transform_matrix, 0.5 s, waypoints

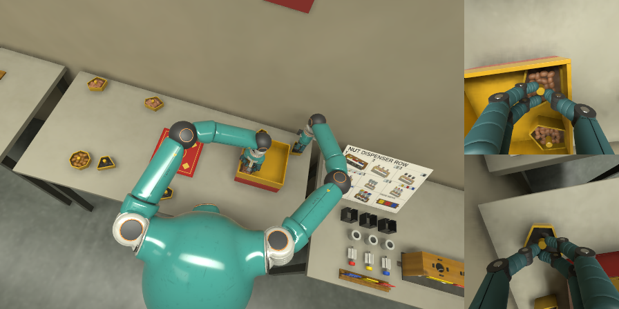R 598 -401 46, -1 -1 -100, -97 25 0, 0, tips 0 -10 144, 12 13 147, -12 1 143. L 423 -149 108, 1 1 -100, 32 95 1, 4, tips 0 12 146, 12 -12 147, -12 -7 145. Base. Camera -77 30 1208, 44 -8 -89, 11 -98 14
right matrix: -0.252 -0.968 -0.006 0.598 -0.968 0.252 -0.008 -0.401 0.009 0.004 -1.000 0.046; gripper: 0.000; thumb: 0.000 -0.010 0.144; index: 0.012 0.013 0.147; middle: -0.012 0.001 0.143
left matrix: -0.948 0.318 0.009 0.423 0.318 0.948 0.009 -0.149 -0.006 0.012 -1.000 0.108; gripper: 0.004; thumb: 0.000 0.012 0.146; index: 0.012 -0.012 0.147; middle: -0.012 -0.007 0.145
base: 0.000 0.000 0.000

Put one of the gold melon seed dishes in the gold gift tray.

right matrix: -0.252 -0.968 -0.005 0.599 -0.968 0.252 -0.007 -0.401 0.008 0.003 -1.000 0.096; thumb: 0.000 -0.001 0.140; index: 0.012 -0.001 0.142; middle: -0.012 0.001 0.142
left matrix: -0.948 0.318 0.010 0.423 0.318 0.948 0.010 -0.149 -0.006 0.012 -1.000 0.112; gripper: 0.013; thumb: 0.000 0.017 0.145; index: 0.012 -0.017 0.147; middle: -0.012 -0.011 0.145
